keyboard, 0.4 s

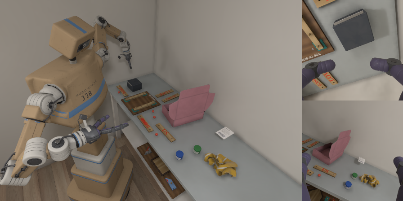R -141 544 558, 72 7 69, 67 -33 -67, 126, tips 0 -74 146, 0 74 147. L -175 775 1529, 17 98 10, -24 -6 97, 49, tips 0 33 131, 0 -32 131. Base. Camera 1030, 2 61 79, 100 -3 0

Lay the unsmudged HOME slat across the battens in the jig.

L> a19 f52 s35 i10 e24 j9
